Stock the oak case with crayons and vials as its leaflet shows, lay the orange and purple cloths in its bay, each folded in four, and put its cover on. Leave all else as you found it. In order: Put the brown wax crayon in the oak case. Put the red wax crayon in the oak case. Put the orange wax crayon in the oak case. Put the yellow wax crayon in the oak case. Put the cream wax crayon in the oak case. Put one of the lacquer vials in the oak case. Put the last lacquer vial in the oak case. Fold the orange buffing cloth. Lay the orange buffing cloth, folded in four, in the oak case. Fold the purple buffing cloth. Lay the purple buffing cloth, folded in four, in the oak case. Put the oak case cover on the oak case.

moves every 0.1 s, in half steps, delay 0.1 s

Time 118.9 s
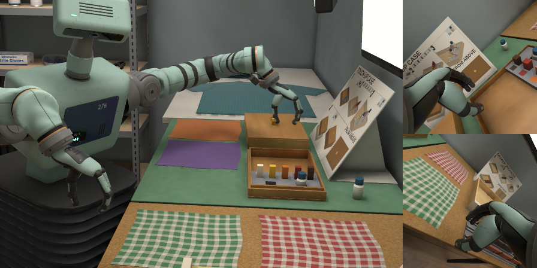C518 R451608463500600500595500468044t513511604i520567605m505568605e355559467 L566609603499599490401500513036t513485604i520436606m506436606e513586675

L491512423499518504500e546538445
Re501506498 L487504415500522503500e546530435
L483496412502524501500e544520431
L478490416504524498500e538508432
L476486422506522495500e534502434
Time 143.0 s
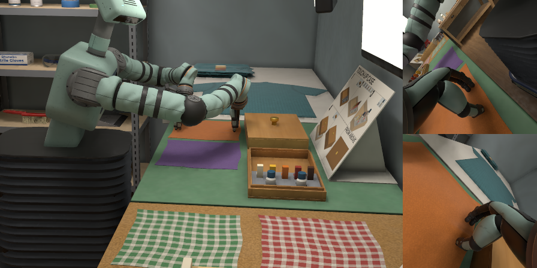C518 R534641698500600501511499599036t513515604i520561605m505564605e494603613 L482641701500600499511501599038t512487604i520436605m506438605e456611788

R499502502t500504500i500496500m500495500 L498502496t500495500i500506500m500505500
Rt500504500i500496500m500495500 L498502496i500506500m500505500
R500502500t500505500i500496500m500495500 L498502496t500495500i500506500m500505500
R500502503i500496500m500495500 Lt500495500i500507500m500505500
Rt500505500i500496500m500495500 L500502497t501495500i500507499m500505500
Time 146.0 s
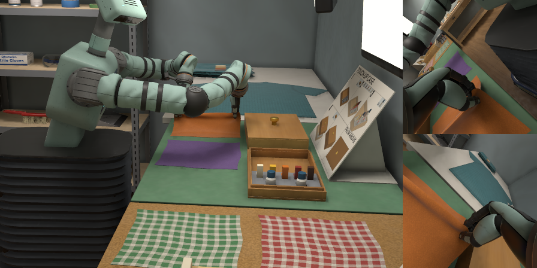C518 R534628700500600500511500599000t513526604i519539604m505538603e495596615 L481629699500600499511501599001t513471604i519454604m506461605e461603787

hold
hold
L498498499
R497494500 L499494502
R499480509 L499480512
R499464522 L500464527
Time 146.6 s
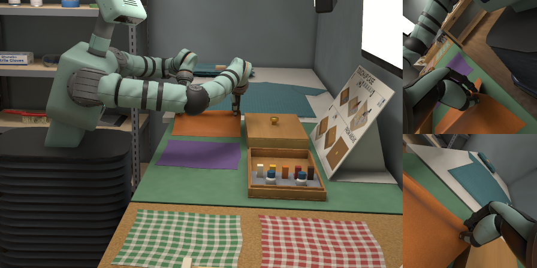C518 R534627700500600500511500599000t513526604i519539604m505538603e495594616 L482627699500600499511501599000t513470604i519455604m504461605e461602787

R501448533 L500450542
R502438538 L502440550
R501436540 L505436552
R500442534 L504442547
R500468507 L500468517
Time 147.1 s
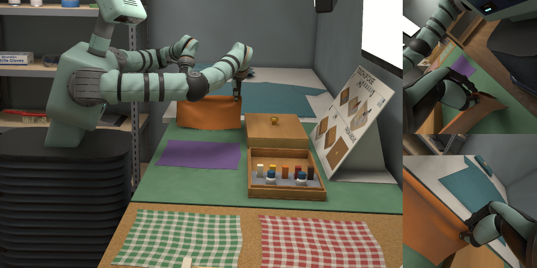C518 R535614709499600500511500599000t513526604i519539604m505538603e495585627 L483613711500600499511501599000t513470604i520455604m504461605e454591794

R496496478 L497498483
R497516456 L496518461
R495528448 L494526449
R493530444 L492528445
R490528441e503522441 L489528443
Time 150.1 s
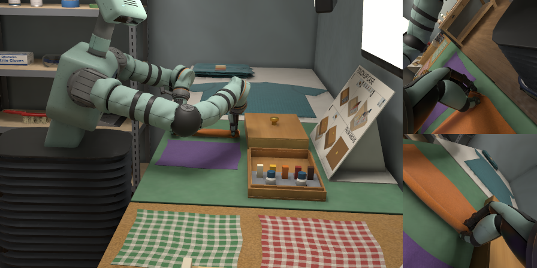C518 R531638673500600501511499599007t513526604i521545606m505546605e490603590 L479638676500600499511501599013t513475604i520445606m505453606e474612769

R496492485i499513498m500513500 L496492485i499490500m500483499
R496488485 L497488483t500505500i500496500
R496482485 L498484486
R492474487500504500500 L500474500500496500500
R488468489500510500500 L505466513500488500500
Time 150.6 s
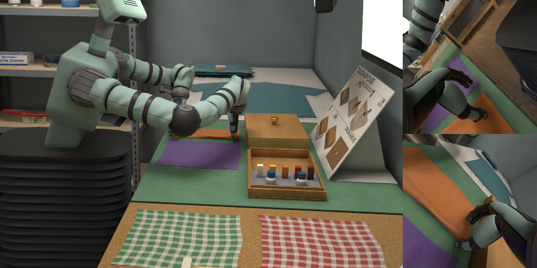C518 R531636669500600501511499599043t512511605i520567605m506568605e489602586 L479636672500600499511501599060t513497604i520425606m506425606e476611765

R484470491500520500500 L513466526498478499500
R481476489500530500500 L520472534498470499500
R479480492500534500500 L524480536500466500500
R476484496500534500500 L525486534502466501500
R475490497500534500500 L527494531500466500500e482496526
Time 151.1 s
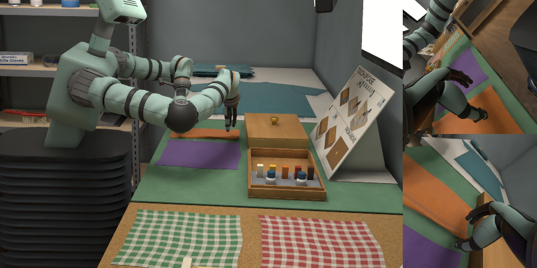C518 R526629666500600501536499593044t512511605i520567605m506568605e487596579 L484629680500600499486501599060t513497605i520424606m506424606e473603774

R472494498500534500500 L527500531501466498500e481500523
R473496500500534500500 L528500530501466498500
R472498502500534500500 L529500528500466500500
R469500505499534502500 L528500527500466500500
R470500508499534502500 L529500525500466500500
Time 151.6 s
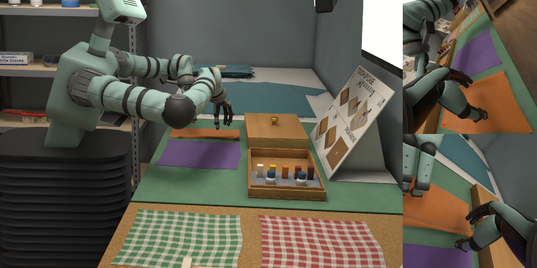C518 R520629666501600500561499579044t512511605i520567605m506568605e486593576 L492629687500600499458501591060t513497605i520424606m506424606e469602779

R470500511502534501500 L529500521501466498500
R472500512502534501500 L529500518501466498500
R471500514500534500500 L530500516500466500500
R470500515500534500500 L530500516500466500500
R470500518500534500500 L528500515501466498500
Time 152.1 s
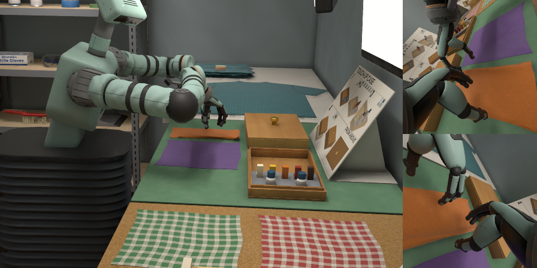C518 R511630670500600501585499552044t512511605i520567605m506568605e490589583 L501630694500600499428500570060t513497605i520424606m506424606e468599781

R472500519500532500500 L526500511501468498500
R476500517500526500500 L523500506501474498500
R482498515500520500500 L516498502501480498500
R489498509500512500500 L508498499500488500500
hold
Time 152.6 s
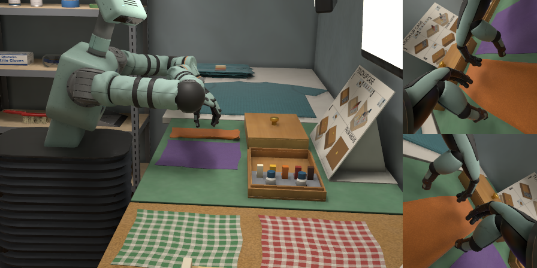C518 R506631674501600500595499531044t512511605i520567605m506568605e493585592 L508631696500600500414500551060t513497605i520424606m506424606e470598780

hold
hold
R499514492500496500500 L495512489
R498532486500492500500 L493530483500498500500
R498536489 L495534487
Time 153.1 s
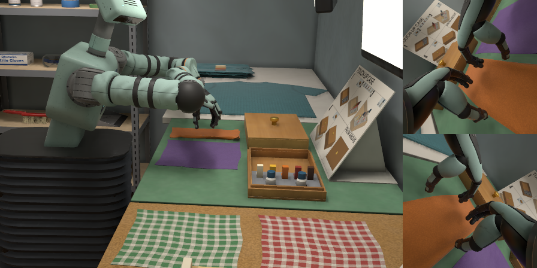C518 R506635673501600500595499532044t512511605i520567605m506568605e492588591 L507634694500600500413500549060t513497605i520424606m506424606e471601778

R499530494500498500500 L497532493
R497524498 L498524499
R496516499 L497516500
R497506500 L496506499
hold
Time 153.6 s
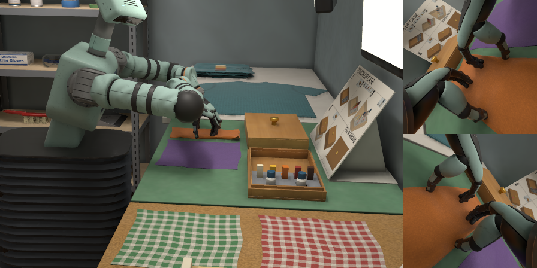C518 R506641672501600500594499533044t512511605i520567605m506568605e492593590 L507640693500600500412501548060t513497605i520424606m506424605e470605777

Lm499500500
Rt501500500 L498500499500500500500
hold
Rt501504500i500498500m500497500 Lt500497500i500502500m500503500
R500500500t500506500i500495500m500495500 L500500500t501492500i500508500m500508500
Rt500505500 L501500498t501488500i500511500m500512500
R502500501t500505500i500495500m500495500 Lt500488500i500511500m500512500
Rt500505500i500495500m500495500 L501500498t500489500i500511500m500512500
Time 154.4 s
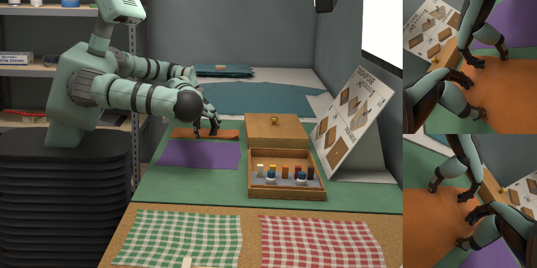C518 R506641673501600500594499533037t512514605i520563605m506564605e492593590 L508640693501600500413501548044t512490605i520434606m505433606e470605777

R503502500m500495500 Lt500489500i500506500m500505500
R503502500t501505500i500496500m500495500 L503502500i500505500m500506500
R503502500t501506499i500496500m500495500 L504502498t501498499m500502499
R503502500t501507499i500496500m500495500 Lt501494499i499506499m500506499
R504502501i500496500m500494500 L504502498t501489498i499508498m500507498
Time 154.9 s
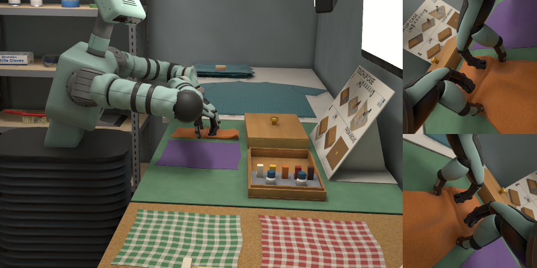C518 R506641673501600500594499533029t512517605i520557605m506559605e492593590 L508640693500600500413500548032t512485605i520442606m505440605e471605777

Rt500505500i500495500
R501500498t500504500i500496500m499495500 L501500498m500504499
R501500498t500504500i500495500m499495500 L502500497t501493499i500503500m500503500
R503502500t500505500i500495500m500494500
Ri500495500m500495500 L501498498t500497499
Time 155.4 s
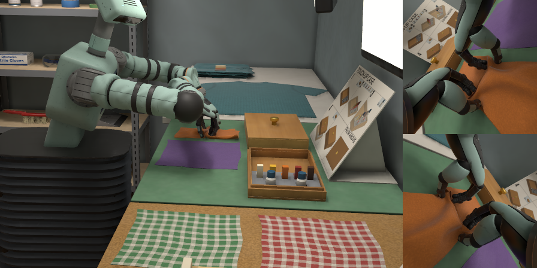C518 R508641673501600500594499533017t513523604i520551605m505553605e492593591 L509641692500600500413500548015t513476603i519450604m505447604e471605776

R498500499t500505500i500495500m500494500 Lt500499500
Rt500505500i500494500m500494500 Lt500501501m500501501
Rt500505500i499494500m500494500 Lt500502501i500500501m500500501
Rt500506500i499493499m500499499 L498498499
Rt500506500i499493498 Lm500501500
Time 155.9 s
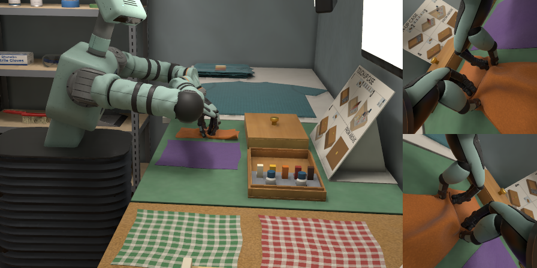C518 R508640673501600500594499533005t513528605i521545606m506547606e492593591 L509641692501600500413501548013t513475604i519450605m505448605e471605776

Rt500507499 Li500501500
R498500499t500505499i499496499m499499500
Rt500508497i498495498m499496499
Rt501512496i497493497m499494498
Rt501514495i497492497m500494497
hold
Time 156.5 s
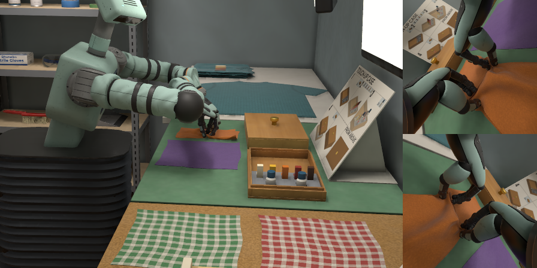C518 R508640674501600500594499533001t512530605i520542605m506546605e492593591 L509641692501600499413501548013t513476604i520451605m505449605e471605776

hold
Rm499495498
hold
R500498497 L497496500t500498500i500502500m500502500
R500494497 L497494500t500494499i500504499m500504499
R498490499 L498492499t501492498i499505498m500505498
R497490498 Lt501492499m500504499
R497490498 Li500503499m500503499
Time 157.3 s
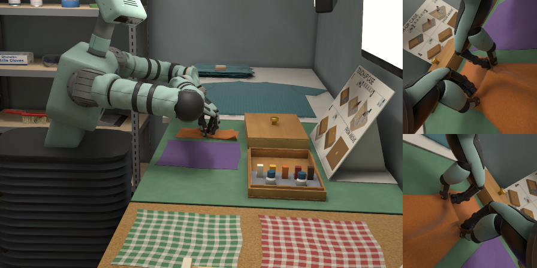C518 R508639673501600500594499533001t512530605i520542605m505545605e492592591 L509640692500600499412501548003t513470603i519455604m506453603e471605776

R498492499 Lt500496499
R498492499 Lt500496499i500504500m499502500
L499500502t500495499m499503500
Li499504499
L498498499t500494498i499505498m500503499
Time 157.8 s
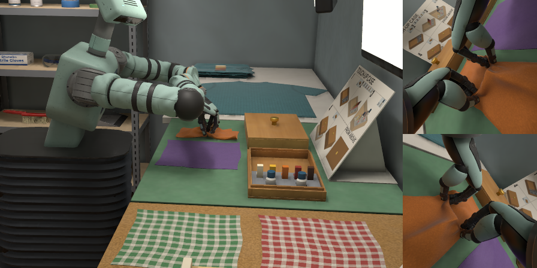C518 R508638673501600500595499533001t512530605i520542605m505545605e492592591 L509640692500600499412501548002t513469604i520455605m505455604e471605776

L498498499i499506498m500503499
hold
Lt500493498m500503499
R497496500
hold
R498490499 L497490500m500503499
R498478499 L497474500
R498464499 L498460499
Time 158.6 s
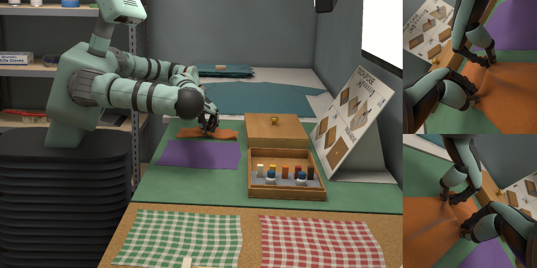C518 R508636673501600500595499533001t512530605i520542605m505545605e492590591 L509638692500600499412501548001t514470604i520456605m505456604e472603776

R497456500 L498450499
R497458500 L498450499
R498464499 L497458500
R498476499 L498472499
L498486499
